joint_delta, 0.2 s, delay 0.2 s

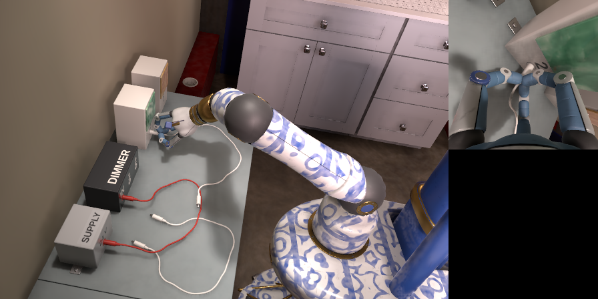R joints -5 55 -61 114 121 57 -51, 557 -321 33, 71 -17 -68, 11 -93 36, 1, tips 0 -10 133, 5 3 130, -8 6 133. Torso joints 463. Base. Camera 450 620 904, -7 -71 -70, -99 0 11

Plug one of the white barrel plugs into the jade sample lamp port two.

R500500500502500501498518t500489500i513507502m490504499 B500500500
